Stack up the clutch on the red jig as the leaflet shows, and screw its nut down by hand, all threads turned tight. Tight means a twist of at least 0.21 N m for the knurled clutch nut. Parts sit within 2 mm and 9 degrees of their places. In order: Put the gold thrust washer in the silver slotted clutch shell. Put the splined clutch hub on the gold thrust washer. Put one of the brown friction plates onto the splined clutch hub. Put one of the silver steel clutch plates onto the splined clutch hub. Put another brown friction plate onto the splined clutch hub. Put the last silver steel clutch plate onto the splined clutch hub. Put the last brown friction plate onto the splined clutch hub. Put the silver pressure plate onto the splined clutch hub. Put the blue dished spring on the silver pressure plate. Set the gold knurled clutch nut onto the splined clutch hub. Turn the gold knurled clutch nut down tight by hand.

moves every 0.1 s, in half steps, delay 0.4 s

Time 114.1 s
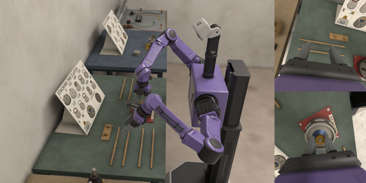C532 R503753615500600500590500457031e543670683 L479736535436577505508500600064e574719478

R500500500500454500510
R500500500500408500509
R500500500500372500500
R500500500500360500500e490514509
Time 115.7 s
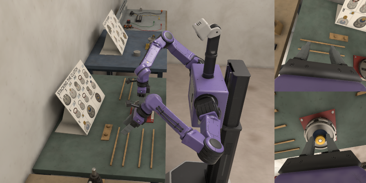C532 R503753615500600500502500600040e538677688 L479737535436577505508500600064e574719478

R500500500500352500500
R500500500500354500500
R500500500500354500500
R501500501499354499500
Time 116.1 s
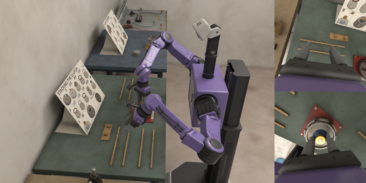C532 R503753615500600500428500569040e537679689 L479736535436577505508500600064e574719478

R501500501499354499500e497504503
R500500500500352500500
R500500500500352500500
R500500500500354500500
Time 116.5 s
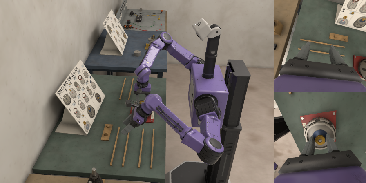C532 R503753615500600500400500493040e536680690 L479736535436577505508500600064e573719478

R500500500500354500500
R500500500500370500460
R500500500500444500500
R500500500500534500500
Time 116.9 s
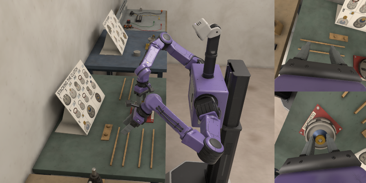C532 R503753615500600500447500416040e536681690 L479736535436577505508500600064e573719478

R500500500500604500500
R500500500500636500500e506490495
R500500500500644500500
R500500500500646500500
